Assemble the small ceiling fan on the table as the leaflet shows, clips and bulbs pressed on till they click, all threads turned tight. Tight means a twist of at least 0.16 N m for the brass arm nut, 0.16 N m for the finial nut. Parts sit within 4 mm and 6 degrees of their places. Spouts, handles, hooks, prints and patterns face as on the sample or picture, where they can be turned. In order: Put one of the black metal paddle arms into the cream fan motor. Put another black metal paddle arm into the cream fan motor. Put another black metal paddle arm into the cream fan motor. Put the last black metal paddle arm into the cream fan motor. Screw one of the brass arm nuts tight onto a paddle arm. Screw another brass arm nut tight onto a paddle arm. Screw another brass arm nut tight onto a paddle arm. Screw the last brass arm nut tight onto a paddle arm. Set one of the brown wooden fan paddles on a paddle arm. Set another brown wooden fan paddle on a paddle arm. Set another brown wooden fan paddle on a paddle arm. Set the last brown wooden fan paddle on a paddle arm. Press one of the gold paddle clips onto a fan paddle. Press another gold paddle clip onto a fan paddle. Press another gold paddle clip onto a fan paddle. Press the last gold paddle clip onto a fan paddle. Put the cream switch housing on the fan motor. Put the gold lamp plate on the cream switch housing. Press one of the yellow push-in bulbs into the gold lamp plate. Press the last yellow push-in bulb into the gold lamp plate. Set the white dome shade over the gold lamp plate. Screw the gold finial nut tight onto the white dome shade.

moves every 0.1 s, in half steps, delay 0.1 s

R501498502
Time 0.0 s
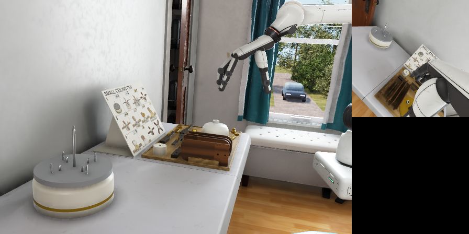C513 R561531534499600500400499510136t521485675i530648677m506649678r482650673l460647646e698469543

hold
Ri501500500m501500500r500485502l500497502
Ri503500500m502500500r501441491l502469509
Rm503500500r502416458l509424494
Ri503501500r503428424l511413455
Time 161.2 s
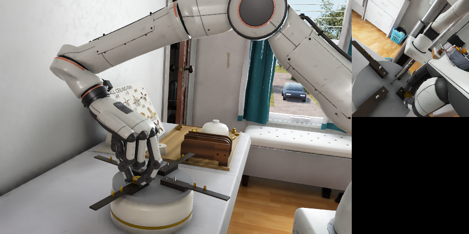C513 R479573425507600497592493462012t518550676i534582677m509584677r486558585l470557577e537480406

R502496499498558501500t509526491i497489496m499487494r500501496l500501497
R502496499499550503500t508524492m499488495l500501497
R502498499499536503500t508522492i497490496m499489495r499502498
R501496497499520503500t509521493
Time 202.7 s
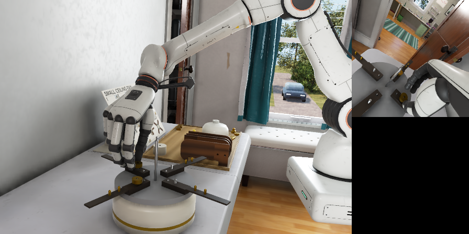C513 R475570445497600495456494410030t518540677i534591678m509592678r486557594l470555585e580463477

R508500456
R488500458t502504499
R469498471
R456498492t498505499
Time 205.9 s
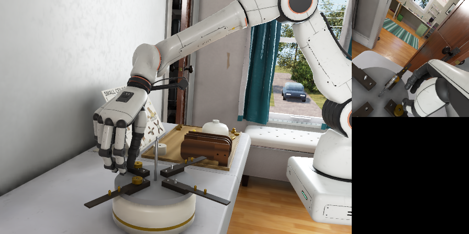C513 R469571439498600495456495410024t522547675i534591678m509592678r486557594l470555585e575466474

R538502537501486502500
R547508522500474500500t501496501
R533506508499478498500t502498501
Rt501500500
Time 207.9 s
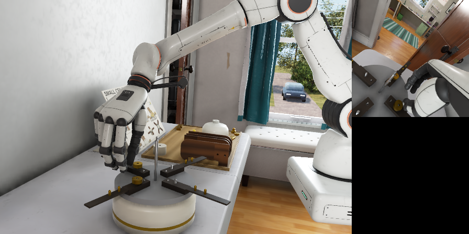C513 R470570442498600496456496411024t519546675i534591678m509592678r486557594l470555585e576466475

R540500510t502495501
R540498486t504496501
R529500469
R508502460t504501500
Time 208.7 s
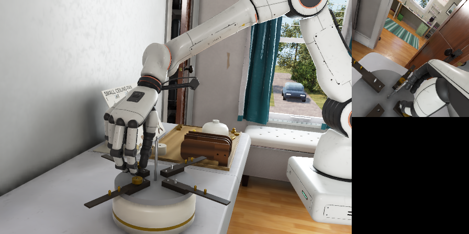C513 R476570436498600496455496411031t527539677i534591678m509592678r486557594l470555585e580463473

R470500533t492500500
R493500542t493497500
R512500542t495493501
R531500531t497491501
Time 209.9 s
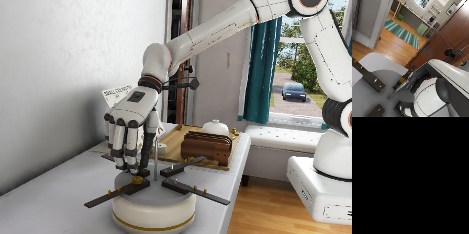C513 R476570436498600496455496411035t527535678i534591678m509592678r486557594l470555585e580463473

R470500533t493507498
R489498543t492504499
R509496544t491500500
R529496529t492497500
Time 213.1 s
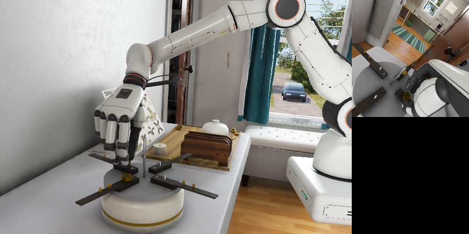C513 R469571449499600495468495405030t521541676i533592678m509592678r486557594l470555585e570470479

hold
R499494496500508500500
R500490489500514500500
R512490476501512502500
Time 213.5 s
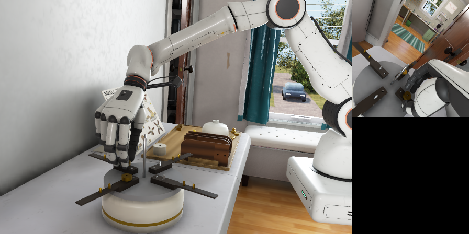C513 R468572449499600495466495406030t521541676i533592678m509592678r486557594l470555585e571470479

R522494468t500501500
R512498459
R492500458t501504500
R471500471t500505500
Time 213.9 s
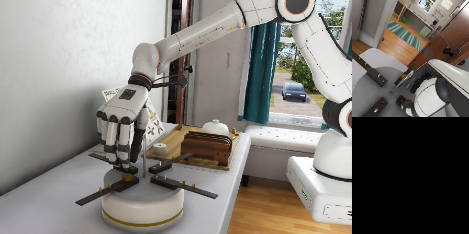C513 R471570443498600496461495408033t521537677i533592678m509592678r486557594l470555585e575467476

R458500491t498505499
R458500514
R470500533t497500500
R493498542498500501500t498497501
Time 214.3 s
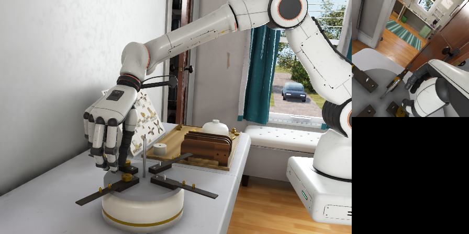C513 R463570440498600496461496408026t522545676i533592678m509592678r486557594l470555585e569471475

R513498544
R531500531t501496501
R544500513t502497500
R542498488t503497500
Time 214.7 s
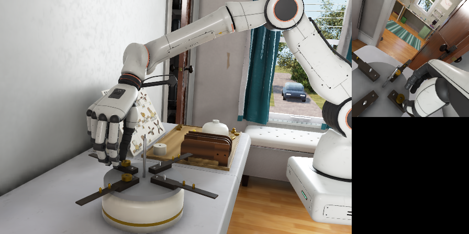C513 R464570448498600495461495408028t519543677i533592678m509592678r486557594l470555585e570470478

R531498469t503499500
R512498459
R490500459t502503500
R471500471t500505499
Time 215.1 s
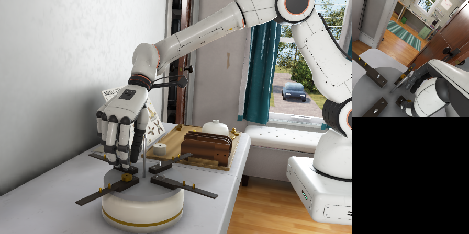C513 R471570443498600496461495408033t522537677i533592678m509592678r486557594l470555585e575467476

R460500490
R458500514t495503499
R470500533t495500500
R492498544t496498500
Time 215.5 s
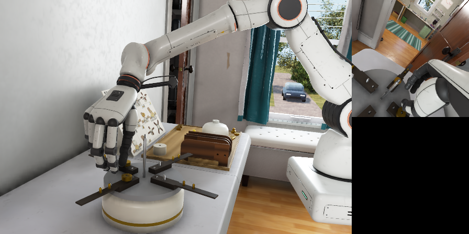C513 R463571440499600496461496408026t524544676i533592678m509592678r486557594l470555585e569471475

R511498545
R531498531t500496501
R544498513t501497501
R543498489t502497501
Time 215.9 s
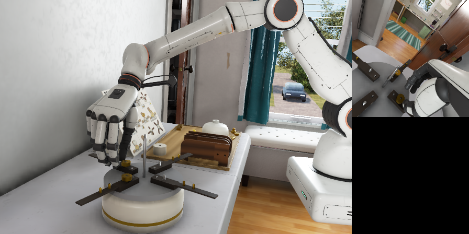C513 R464571448498600495461495408028t518543676i533592678m509592678r486557594l470555585e570470478

R531500470t503499501
R510500460t503501500
R490500459
R472500468t501506499
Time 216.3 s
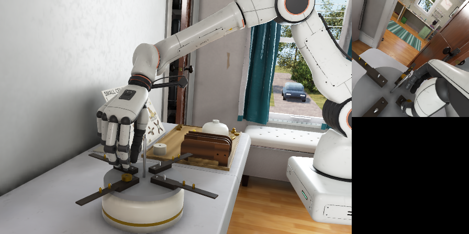C513 R471570443498600496461495408035t521536678i533592678m509592678r486557594l470555585e574467476

R458500486t498508499
R458500512t495504499
R466498533t491503499
R488500546t493500499
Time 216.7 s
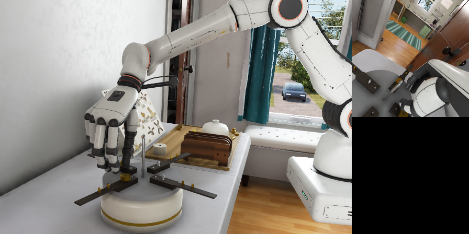C513 R464570439499600496461496408027t526544677i533592678m509592678r486557594l470555585e569471475

R510500548499496503500t494495501
R532506539499484503500t497491502
R543510526500474500500t500490502
R531510514499480498500t503490502
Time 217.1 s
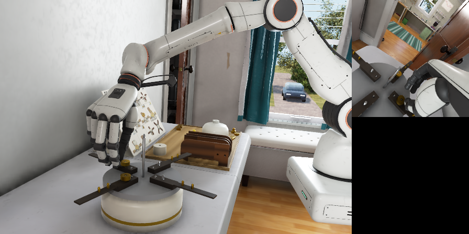C513 R465570448497600495466494406023t516547675i533592678m509592678r486557594l470555585e569471478

Rt505494502
R503498501t503500501
Rt502503500
R501498502500498500500t501506499i500496500m500497500
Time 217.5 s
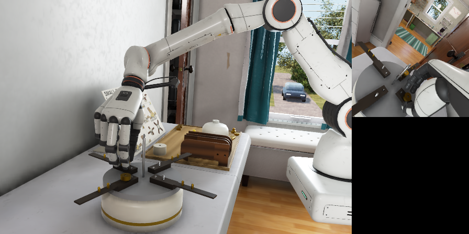C513 R469572449499600495474494403033t520538677i533592678m509592678r486557594l470555585e568472479

R501500504501488502500t501508499i500494500m500495500
R500502506499478503500i500494500m500495500
R500502506496478501500t500501500i500494500m500495500
R500502504498480501500t500500499i500499500m500499500
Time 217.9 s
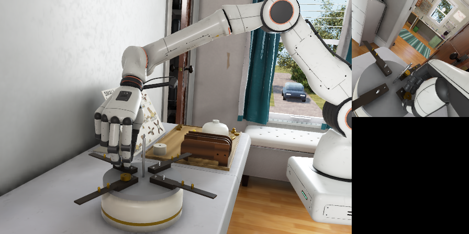C513 R468572450498600494483494402021t521545677i534586678m509587678r486557594l470555585e566473479

R501500502498488501500t501510497i499495498m499496498r500500498l500500499
Rt502524492i498488495m499490495r500500496l501500496
Rt504536486i497482493m499484492r500500496
R503498501500502500500r500500496l501501496
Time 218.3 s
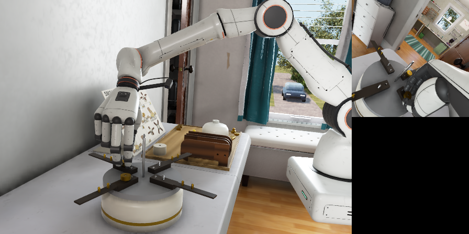C513 R468573450498600493492493401015t522548675i533584678m508583677r486557592l470555583e564476480

R503498501500516500500i497482493r500500496l501501496
R502498499502534499500r500500496
R504498499502552499500r499501496l500501497
R504498499501564502500t505533487r499501496l500501497
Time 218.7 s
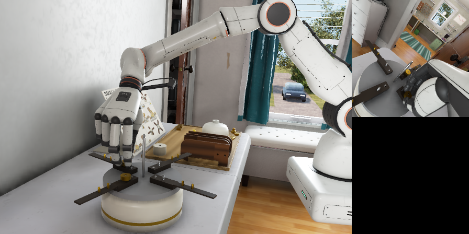C513 R468573450498600493480493402012t520549675i535583677m509583676r487557587l470556578e567473480

R502498499501570504500
R503498501501570504500t510532488i496486495r500501496l500501497
R503498501501570502500t511530489l500501497
R503498501501568502500t512529489i496487495m499485494r500502498
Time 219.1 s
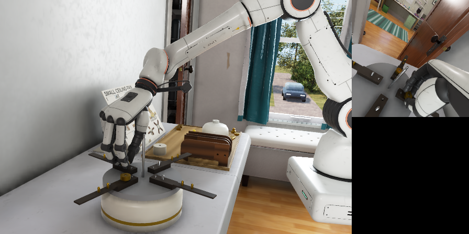C513 R469573450495600495435493424012t516550675i535581677m509584677r486558583l470558575e580463477

R502498499503554503500t512528490m499485494r500502498l500501499
R503498501503536503500t513528490
R501498502503518501500t513527490i496487495r499502499
hold
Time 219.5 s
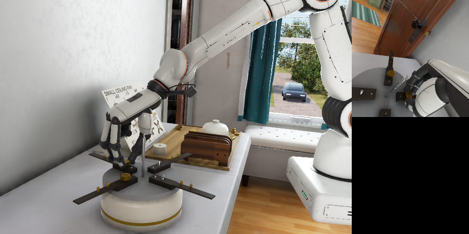C513 R469573450493600498411493455012t515550675i535581677m509585677r486560580l469559572e589458474

Rt515527490i496488495m499486493
Rt515527491m499486494
Rt514524492i497489496m500487495
Rt506511497i499495498m500494498
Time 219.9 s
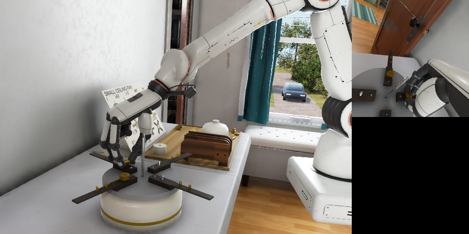C513 R469573450493600499410493456013t516549675i534582677m508585677r485561580l469559572e589458473

Rt499500500i501500500m501500500
Rt500499500i500501500m500501500
Rt500499500i500502500m500502500
R503500501t501499500i499502500m500502500
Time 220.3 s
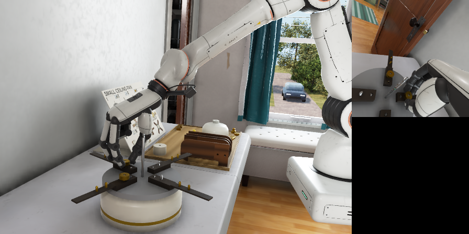C513 R468573450493600499410493457016t514547675i535583677m509586677r485561580l469559572e589458473

Rt501498500i500503500m500504500
Rt501497500i500503500m500503500
Rt501498499m500502500
hold
